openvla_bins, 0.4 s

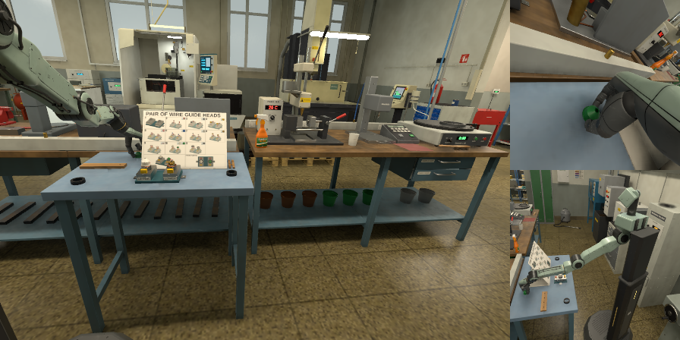R -655 -91 1344, -4 93 37, 60 -27 76, 17, tips 20 32 149, 20 84 150, 8 52 90, -13 49 80. Base. Camera 1320, 5 -93 -37

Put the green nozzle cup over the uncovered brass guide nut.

128 128 128 128 128 128 0 128 132 127 129 123 127 128 127 125 128 128 125 128 128 128
